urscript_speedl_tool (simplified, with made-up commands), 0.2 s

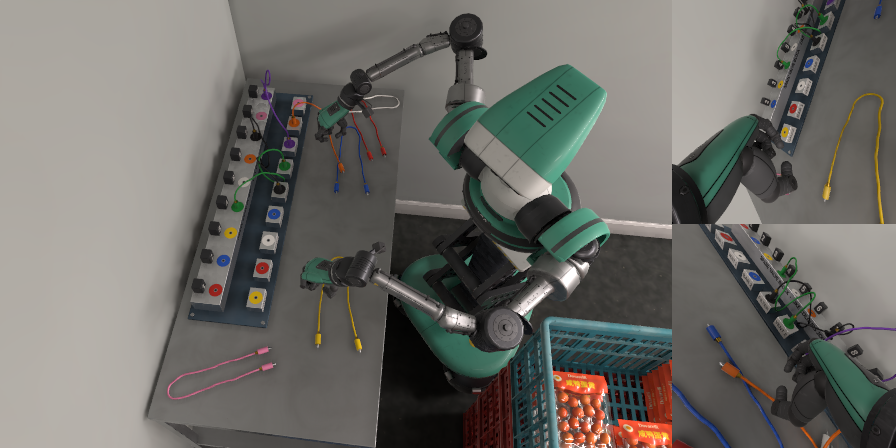R -42 1344 1133, 0 100 -4, -93 -2 -36, 12, tips 17 28 106, 18 66 108, 6 43 74, -10 40 66, -22 39 60. L -70 1236 559, -18 96 -20, 75 0 -66, 11, tips 18 -28 106, 18 -65 108, 6 -44 74, -10 -40 66, -22 -39 60. Base. Camera 1412, -2 86 52, 100 2 0

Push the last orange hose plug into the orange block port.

right: speedl(in_tool([0.107, -0.016, 0.052, 0.03, 0.73, 0.01]), a=5)
right: rq_move(223)
right: set_thumb([0.000, 0.000, 0.000])
right: set_index([0.000, 0.000, 0.000])
right: set_middle([0.000, 0.000, 0.000])
right: set_ring([0.000, 0.000, 0.000])
right: set_little([0.000, 0.000, 0.000])
left: speedl(in_tool([0.000, 0.000, 0.000, 0.00, 0.00, 0.00]), a=5)
left: rq_move(224)
left: set_thumb([0.000, 0.000, 0.000])
left: set_index([0.000, 0.000, 0.000])
left: set_middle([0.000, 0.000, 0.000])
left: set_ring([0.000, 0.000, 0.000])
left: set_little([0.000, 0.000, 0.000])
set_base([0.000, 0.000, 0.00])
